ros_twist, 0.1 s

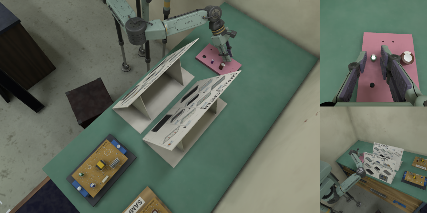R 109 709 50, 3 67 -75, 100 -3 1, 29. Base. Camera 877 794 925, -33 -21 -92, -60 80 3

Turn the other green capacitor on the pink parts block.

twist: {linear: {x: 0.000, y: 0.000, z: 0.000}, angular: {x: 0.00, y: 0.00, z: 0.00}}
gripper: {position: 0.001}
cmd_vel: {linear: {x: 0.000, y: 0.000}, angular: {z: 0.00}}
